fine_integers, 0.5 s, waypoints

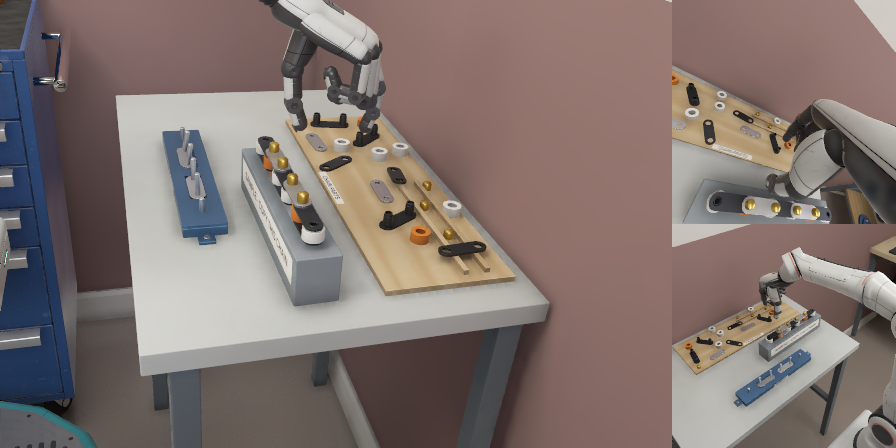R 666 -35 1009, 2 -1 -100, 98 -22 2, 46, tips 21 20 176, 21 113 178, 9 62 105, -14 57 94, -31 56 84. Base. Camera 372 -928 1392, 28 81 -51, 96 -28 8
66595,-3536,100857,24347,19540,107,4642,2123,1985,17645,2112,11340,17812,916,6174,10523,-1392,5741,9352,-3069,5560,8420,0,0,0

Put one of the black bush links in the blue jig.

75127,-7532,93483,17274,25817,965,4693,2128,1984,17646,2109,11378,17811,917,6174,10534,-1394,5746,9352,-3057,5555,8458,10,11,-5
